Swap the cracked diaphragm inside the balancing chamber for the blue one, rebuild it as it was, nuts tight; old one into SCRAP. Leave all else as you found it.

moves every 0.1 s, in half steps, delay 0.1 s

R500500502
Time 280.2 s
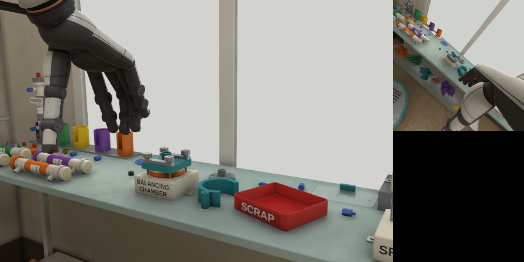C511 R456532413500600500543500590136t521485675i530648677m506649678r482650673l460647646e362476439

hold
Ri501500500m501500500r500485502l500497502
R498498502i503500500m502500500r501441491l502469509
Ri503500500m503500500r502417458l509424494
Rr503432425l510415454
Rr502471436l506448436
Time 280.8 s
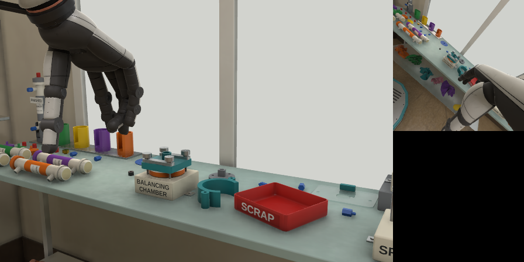C511 R456532413499600500543500590136t521485675i533648677m509649678r484562628l468567636e362476439

Rr501495468l501487452
Rl500501483
Ri501498501r501500497l501502492
R501504526t500506501i501491501m500494500
R506510566t500511502i500486501m500488500
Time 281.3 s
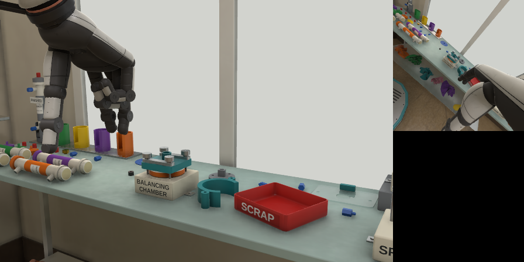C511 R456532413499600500543500590136t521484675i534647678m509649678r486557595l470555587e362476439

R509512596t500512501i500489500m500488500
R511512602t500512500i500490499m500488500
R511512602t500510500i500489500m500488500
R509514600t500511500i500488500m500488500
R509514600t500511500i500487500m500488500
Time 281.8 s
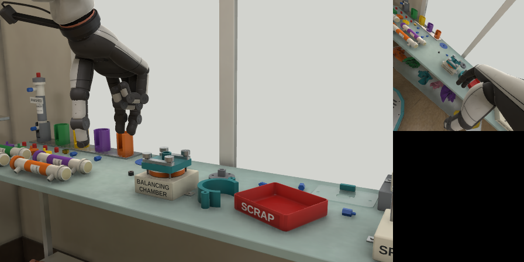C511 R459537441498600499543501590099t521505677i533624678m509626678r486557594l470556585e355475447

R509512600t500510500i500488500m500488500
R509512600t500510500i500488500m500488500
R509514600t500510500i500488500m500488500
R511514598t500510500i500488500m500488500
R511514598t500510500i500488500m500488500
